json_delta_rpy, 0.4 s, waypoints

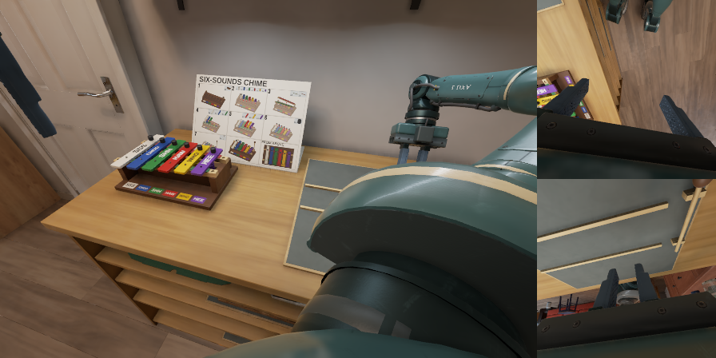R 105 -622 121, -24 49 -84, -90 -44 0, 27. L 352 -2 369, 0 0 -100, 0 100 0, 110. Base. Head -48 38. Camera 87 -64 444, 52 -59 -62, -75 -67 0

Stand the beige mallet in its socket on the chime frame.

{"right": {"position": {"x": -111.8, "y": -58.6, "z": -61.1}, "rotation": {"roll": 6.2, "pitch": 3.5, "yaw": 0.5}}, "left": {"position": {"x": 0.3, "y": 0.1, "z": -0.1}}, "head": {"pan": 0.1, "tilt": -0.1}}
